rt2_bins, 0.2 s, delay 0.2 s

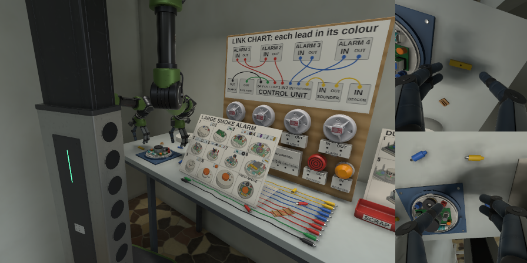R 407 -80 85, -1 1 -100, -35 -94 -1, 67, tips 0 -43 145, 12 42 146, -12 41 146. L 423 189 59, -1 0 -100, 18 98 0, 68, tips 0 43 146, 12 -42 146, -12 -42 146. Base. Camera -607 -623 474, 89 37 -27, 39 -92 1

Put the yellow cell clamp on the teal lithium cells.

0 128 128 128 128 128 128 118 128 128 128 128 128 128 128 128 128 128 128 128 128 128 127 117 128 128 128 128 128 128 128 128 128 128 128 128
